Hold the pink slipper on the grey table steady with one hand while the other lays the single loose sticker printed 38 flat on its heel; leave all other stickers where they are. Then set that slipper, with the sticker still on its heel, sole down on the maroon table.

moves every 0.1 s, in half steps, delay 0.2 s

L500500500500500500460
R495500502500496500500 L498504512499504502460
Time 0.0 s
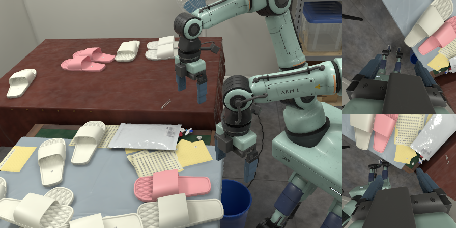C535 R505644477500600500443500582094e573583509 L528658406500600500443500582094e603593400

R486502504499490502500 L495512529500510504460
R473506508497480501500 L492524557499518506460
R459508512496472503500 L488534582500526509500
R449512514496464503500 L484544605499532511500
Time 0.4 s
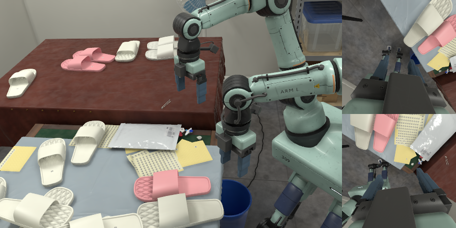C535 R504644477500600500441500581094e572583509 L528659408499600500445500584040e603593400

R441512516495458504500 L482552622499538515500
R438514519495454504500 L481556633498542517500
R434514521493452505500 L481558640498544517500
R432514520493452505500 L481558640498544517500
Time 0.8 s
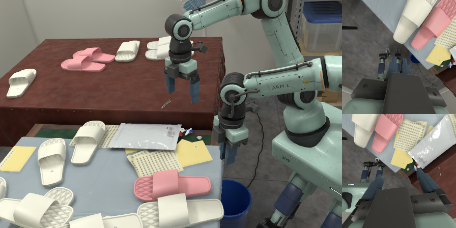C535 R497646479499600497427501568094e568584507 L525666423493600500460497592014e601593404

R432514520493452505500 L480558642498544517500
R436514518495454504500 L480560642499544518500
R443512517495456504500 L480558642499544518500
R452510513496464503500 L479558643500544516500
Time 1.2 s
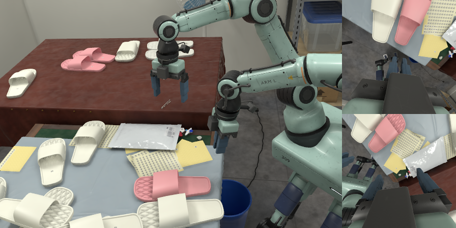C535 R486648482498600493412501547094e561586505 L522675445484599501483496598014e597595411

R462508511496472503500 L480558642498544517500
R474506506498480504500 L480558642498544517500
L482558643498544517500
L480562637500542516500
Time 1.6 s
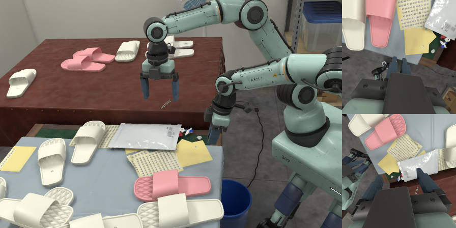C535 R479649484498600491404501529094e554590503 L519684467476597505506497600014e591599422

R497500501 L476568628499538515500
R500500500500500500500 L472578603501530512500
L467586573500520509500
R500500500 L467584541
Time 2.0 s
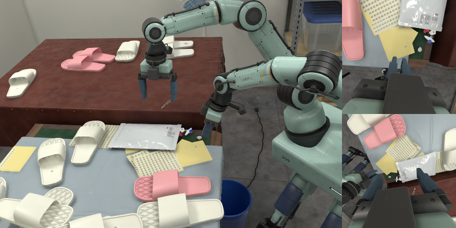C535 R478650484497599490403500526094e553591503 L515693487470595510528499596014e585607434

L471572521
L477550508
L487528502
hold
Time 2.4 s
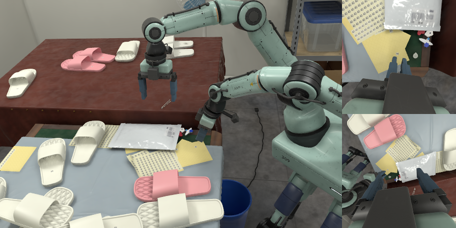C535 R478650485497599490403500526094e553591503 L511706495468594512534500594014e579617442

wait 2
L500502500
L496504500
L493508501
L491512500
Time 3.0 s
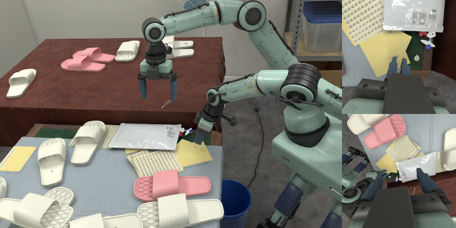C535 R478650485497599490403500526094e553591503 L510708495468594512534500594014e578620443

L490514501
L490512501
L488510501
L488512501
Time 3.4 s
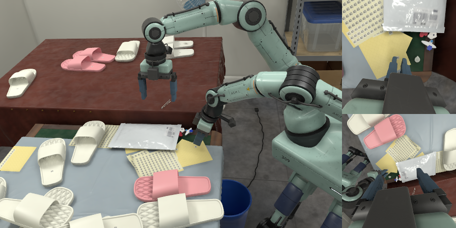C535 R478650485497599490403500526094e553591503 L509710495468594512534500594014e577621443

L488514501
L488512501
L490510501
L490510501
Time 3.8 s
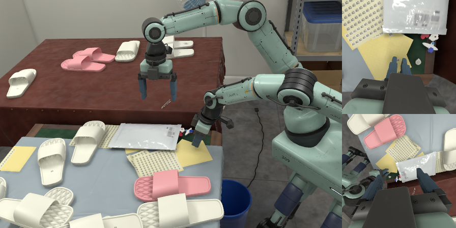C535 R478650484497599490403500526094e553591503 L507712495468594512534500594014e576624444

L489510503
L489510503
L489510503
L490510501
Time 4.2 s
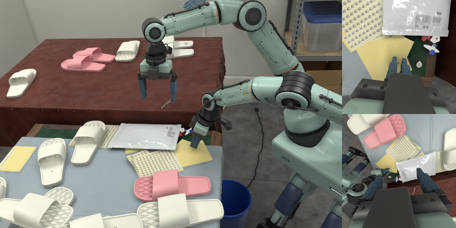C535 R478650485497599490403500526094e553591503 L505713495468594512534500594014e575626444

L490510501
L503500499
hold
hold
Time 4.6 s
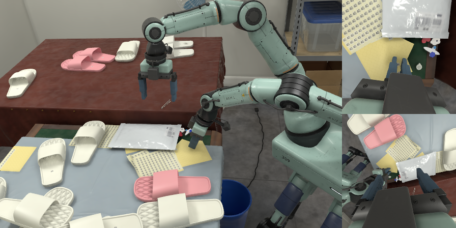C535 R478650484497599490403500526094e553591503 L504714496468594512534500594014e575628445

hold
hold
hold
hold
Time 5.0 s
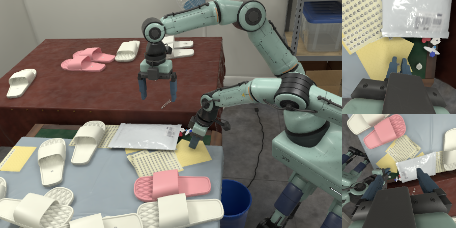C535 R478650485497599490403500526094e553591503 L504714496468594512534500594014e575627445

hold
L500502500
L497504501
L497512501
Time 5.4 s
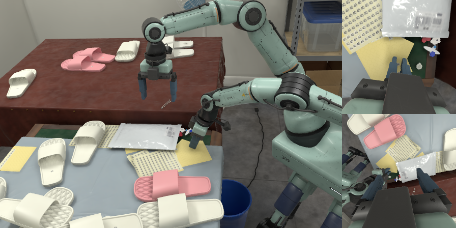C535 R478650485497599490403500526094e553591503 L504714496468594512534500594014e575627445

L498520499
L500522500
hold
hold
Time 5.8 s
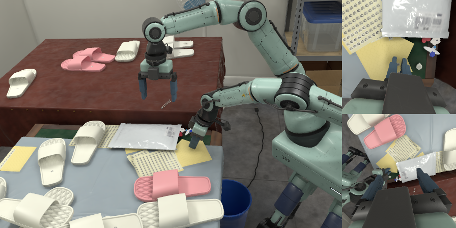C535 R478650484497599490403500526094e553591503 L504714496467594512534500594014e575627445

L500522500498502499493
L500522500498502499493
hold
L500522500501500498500
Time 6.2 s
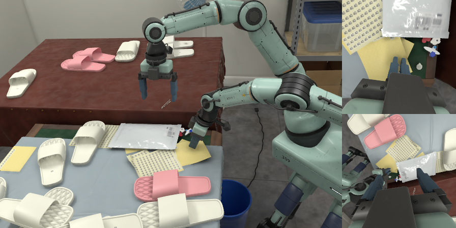C535 R478650484497599490403500526094e553591503 L504714496467594512535500594010e575627445

hold
hold
hold
hold
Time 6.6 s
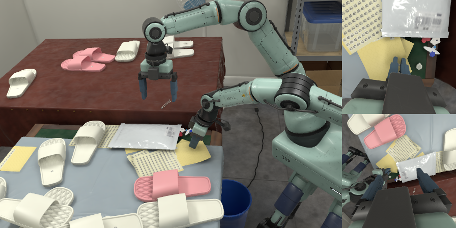C535 R478650484497599490403500526094e553591503 L504714496467594512535500594010e575627445

hold
hold
R495510493498498499500 L500510500
R493522483496496500500 L500498500
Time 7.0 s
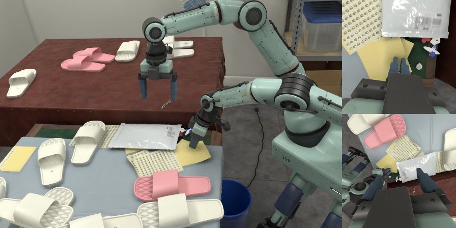C535 R478650484497599490403500526094e553591503 L504714496467594512535500594010e575627445

R492536468493492501500 L500484500
R492548457492490502500 L503466499
R492556448492488502500 L504444493
R489564440490486501500 L506434485
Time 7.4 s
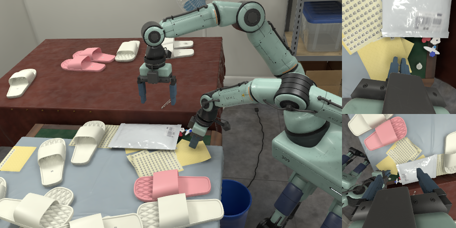C535 R477653482497599488403500524094e552591502 L504713496468594512535500594010e575627444

R488570434488484501500 L506442460500496500500
R486572433487484502500 L505458432
R488572434487484502500 L505478407500492500500
R488570434487484502500 L504490391500492500500
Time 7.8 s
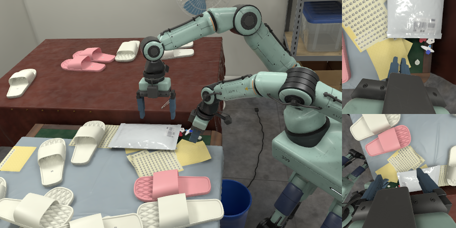C535 R475663473498598483401501516094e549593501 L505704493468594512534500594010e577622442

R488570434487484502500 L504496384500492500500
R489572433487484502500 L506500380498492499500
R492572434490486501500 L506500380500492500500
R497572437490488501500 L506500380500492500500
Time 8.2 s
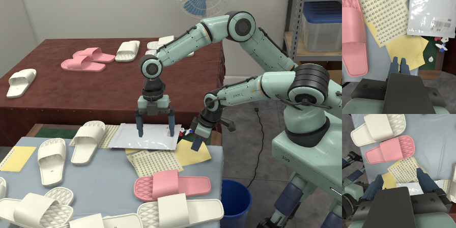C535 R473673462498597476400500508094e544597498 L505702476467594511530500595010e579614432

R507572440493490501500 L504500379500492500500
R517570443495494502500 L504500384500492500500
R525566450 L499508397498492499500
R526560455 L494516415
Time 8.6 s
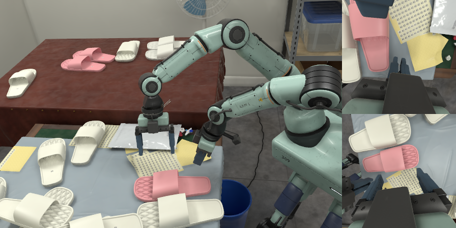C535 R473685453500596471400500501094e539601495 L506702458467594509526500596010e581610421

R523548465 L487524441
R518536476 L482528461500498500500
R513522484 L485522481
hold
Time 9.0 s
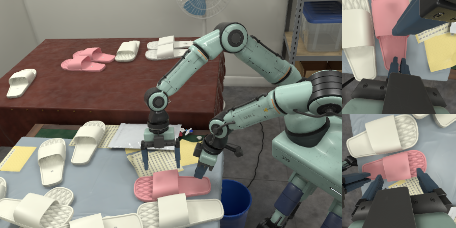C535 R477694446499596471400500501094e537603493 L505704445467594508524500597010e582609413

hold
hold
hold
hold
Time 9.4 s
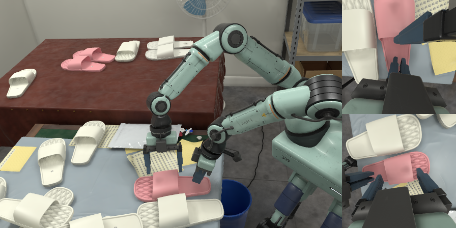C535 R478696445499596471400500500094e537603492 L504707443467594508523500597010e581611412

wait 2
R499522493 L498504499
R500542487 L499508497
R502558480 L495512497
R501558482 L492514498
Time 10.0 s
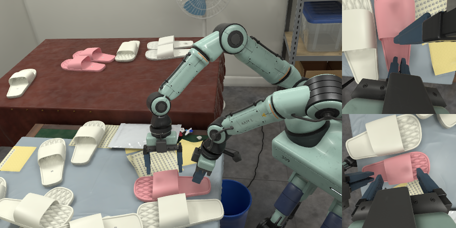C535 R478697444499596471400500501094e537603492 L504707443466594508523500597010e581611412

R501544485 L491516500
R500530491 L492514502
R500516496
hold
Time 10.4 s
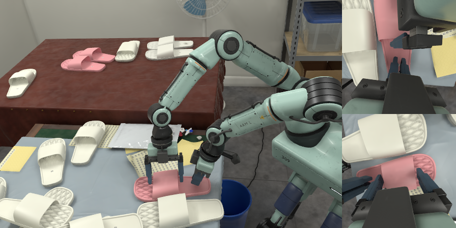C535 R478705442500596471400500500094e534607489 L503709443467594508523500597010e580613412

hold
R500502500500500500485
hold
hold
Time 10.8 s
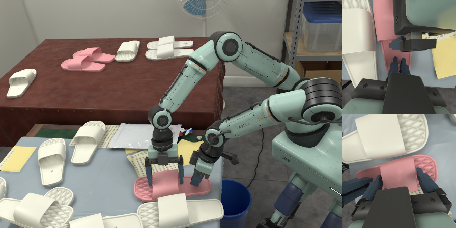C535 R478706441500596471400500500094e533608489 L502710443467594508523500597010e579614412

L500502500
hold
L497506501
R500502500499500502490 L495510502
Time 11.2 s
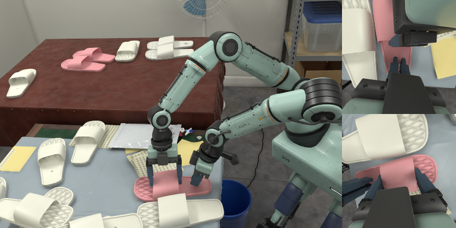C535 R478706441500596471400500501085e533609489 L502710443466594508523500597010e579614412

L495510502
L496508500
hold
L498502499500500500508
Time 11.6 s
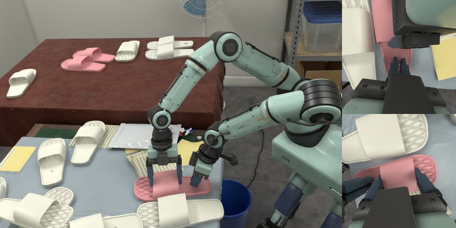C535 R478706441500596471400500501084e533609489 L502711444467594508523500597010e578615413

hold
hold
hold
L502498501
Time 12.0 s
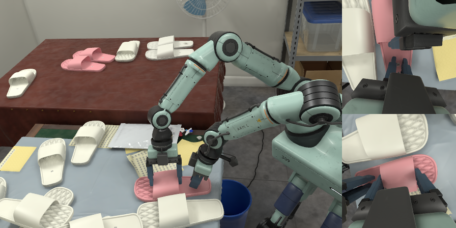C535 R478706441500596471400500501084e533609489 L501711443467594508523500597018e578615413

L502490501
L507480499
L521464495
L536452492
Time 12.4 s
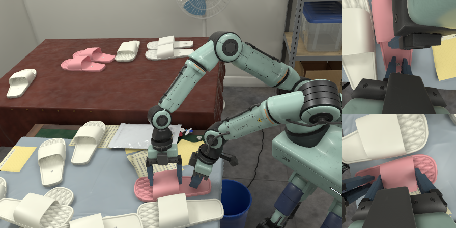C535 R478706441500596471400500501084e533609489 L502711443466594508523500597018e578615413

L552444487
L558444486
L547458489
hold
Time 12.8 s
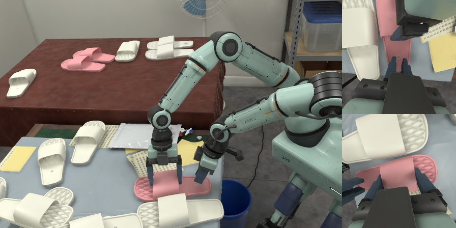C535 R478706441500596471400500501084e533609489 L507704442466594508523500597018e583609411

hold
L503498499
hold
hold
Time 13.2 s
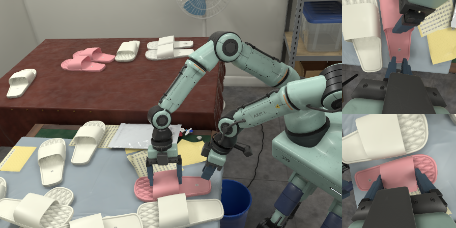C535 R478706441500596471400500501084e533609489 L512700441466594508523500597018e588603409

hold
R501482503 L524484481
R500462504 L548466462
R500430509 L572450443
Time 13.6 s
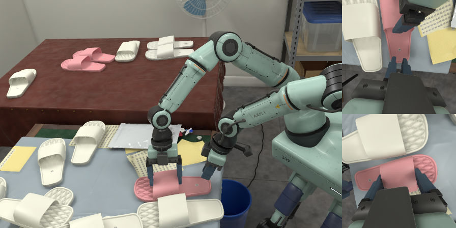C535 R478706441500596471400500501084e533609489 L512699441467594508523500597018e588603409

R502406513 L579444438
R501394523 L578448440
R502392538 L570454447
R503408558500502500500 L557462458
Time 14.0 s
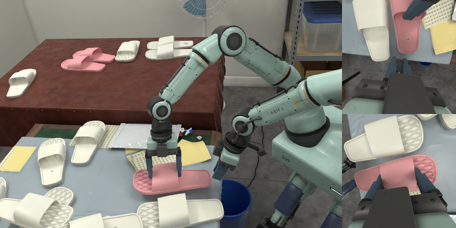C535 R478696443499595470400499501084e536605491 L522692433466594508523500597018e596597404

R503426579500506500500 L542472468
R504454602501508498500 L527482480
R503476620501510498500
R505490634501512498500
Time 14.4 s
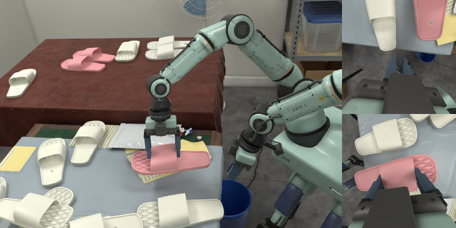C535 R479682451499595470400499502084e542598496 L530686427466594508523500597018e607591398

R504498641500512500500
R504500643500512500500
R505502642500512500500
R504500643500512500500
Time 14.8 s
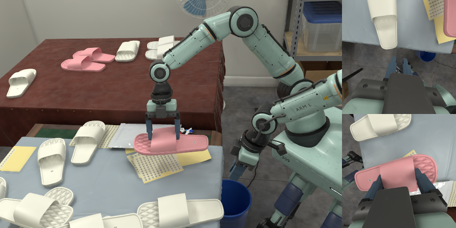C535 R479680471497596471400500508084e547595502 L531686426467594508523500597018e609590397

R505502642500512500500
R506500644500512500500
R507500643500512500500
R506500644500512500500
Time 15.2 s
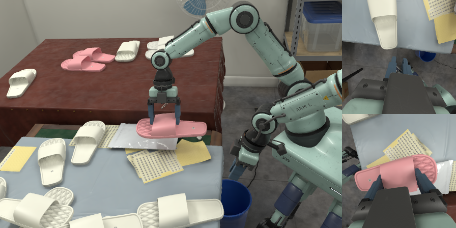C535 R480681493495595470401500514084e550593508 L531686426467594508523500597018e609590397

R504502643500512500500
R504502643502512501500
R504502643502512501500
R504502643502512501500
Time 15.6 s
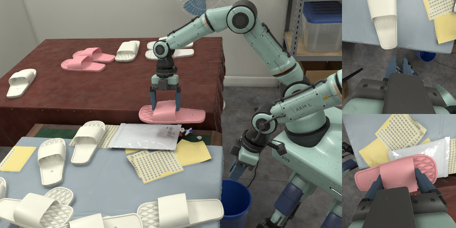C535 R481681515494595471402500521084e550595512 L531686426467594508523500597018e609590397

R506502644500512500500
R504502643500512500500
R504500643500512500500
R505500642500512500500
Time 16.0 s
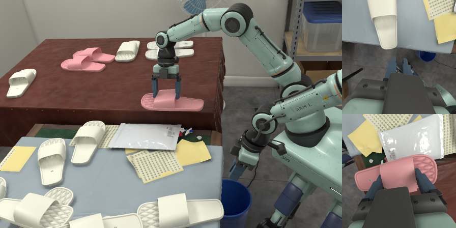C535 R481681537492595471404500527084e547599517 L531686426467594508523500597018e609590397

R507500643500512500500
R507502643500512500500
R506508637500512500500
R504526614
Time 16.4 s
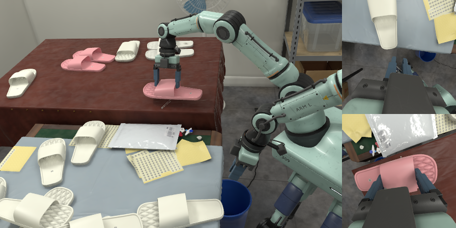C535 R482681559490595472406500533084e543608526 L531686426467594508523500597018e609590397

R504544586502506501500
R502554556
R501552532
R500536516
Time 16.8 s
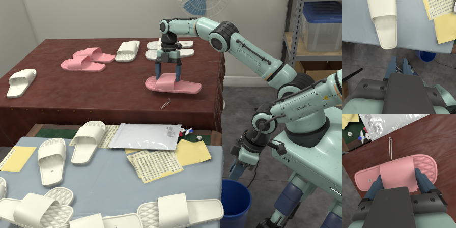C535 R483685577489595472407500537084e540621537 L531686426467594508523500597018e609590397

hold
hold
R500502500
hold
